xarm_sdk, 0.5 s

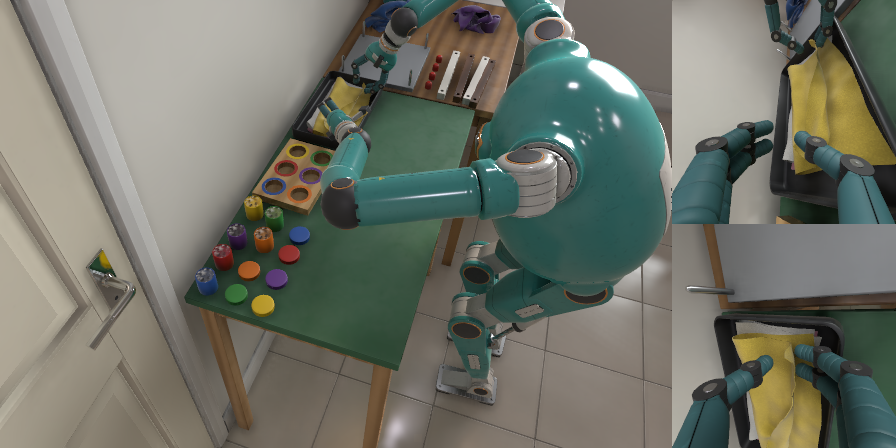R 546 -312 47, 43 1 -90, -90 0 -43, 23, tips 0 -20 145, 12 20 146, -12 20 147. L 575 -110 76, 54 -77 -34, -54 0 -84, 22, tips 0 20 146, 12 -19 146, -12 -20 147. Base. Camera 181 1010 1009, 21 -62 -76, -94 -33 1
right.set_servo_cartesian([545.6, -311.7, 46.5, -154.4, 0.4, -89.8])
right.set_gripper_position(154)
right.move_thumb(0.0, -20.4, 145.3)
right.move_index(11.5, 19.6, 146.4)
right.move_middle(-11.5, 19.6, 146.5)
left.set_servo_cartesian([575.3, -110.1, 75.8, -111.9, -24.5, -135.5])
left.set_gripper_position(151)
left.move_thumb(0.0, 20.0, 145.7)
left.move_index(11.5, -19.4, 146.4)
left.move_middle(-11.5, -19.6, 146.6)
base.move(0.0, 0.0, 0.0)

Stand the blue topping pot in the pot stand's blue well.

right.set_servo_cartesian([537.7, -314.0, 57.0, -154.4, 0.4, -89.7])
right.set_gripper_position(151)
right.move_thumb(0.0, -20.3, 145.4)
right.move_index(11.5, 18.9, 146.4)
right.move_middle(-11.5, 19.2, 146.4)
left.set_servo_cartesian([551.6, -107.8, 80.6, -111.9, -24.5, -135.5])
left.set_gripper_position(150)
left.move_thumb(0.0, 20.4, 145.4)
left.move_index(11.5, -19.2, 146.4)
left.move_middle(-11.5, -19.9, 146.8)
base.move(0.1, 0.0, 0.0)
